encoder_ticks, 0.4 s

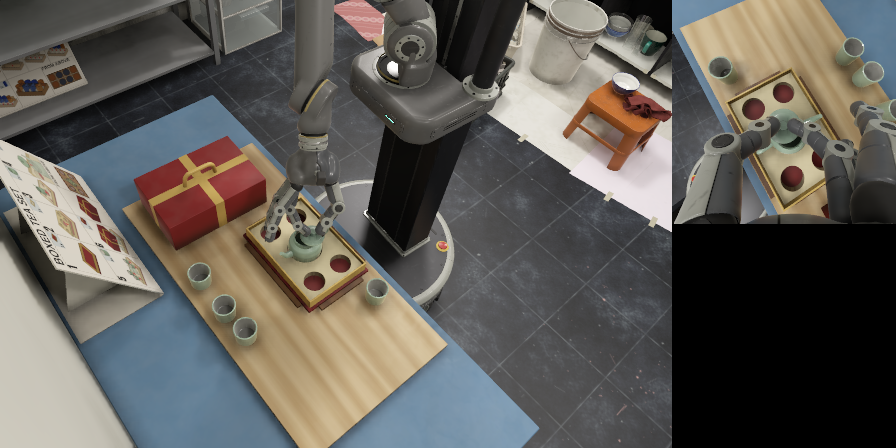R joints 40 29 59 140 -27 2 66, 471 209 956, 28 45 -85, 87 -49 2, 8, tips 0 -17 176, 30 95 176, 0 14 178, -30 94 176. Torso joints 785. Camera 890 738 1909, -40 -43 -81, -80 59 8
2506,2373,2721,3636,1736,2074,2796,8,0,-17,176,30,95,176,0,14,178,-30,94,176,785

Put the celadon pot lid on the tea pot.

2538,2397,2716,3635,1721,2077,2771,0,0,-11,174,30,96,176,0,5,175,-30,95,176,785
